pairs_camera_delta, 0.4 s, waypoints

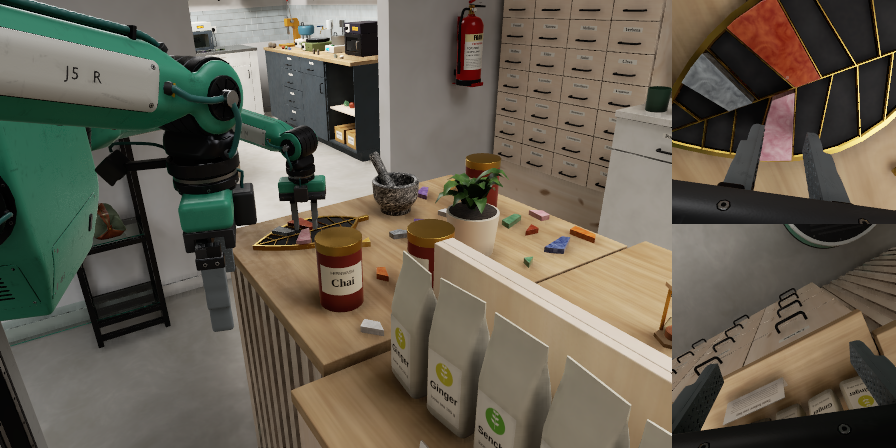R -123 70 573, 5 91 41, -16 -40 90, 110. L -76 0 1304, 6 91 42, 100 -4 -6, 34. Base. Camera 581, -5 -91 -41

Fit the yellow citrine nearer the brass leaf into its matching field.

R: position x=+1 y=+0 z=+0 rotation rx=+0.0 ry=+0.0 rz=-0.1 | L: position x=+92 y=-11 z=-30 rotation rx=+1.1 ry=+21.0 rz=+9.6 grip=-1 | base forward=+0 left=+0 turn_left=+0.0
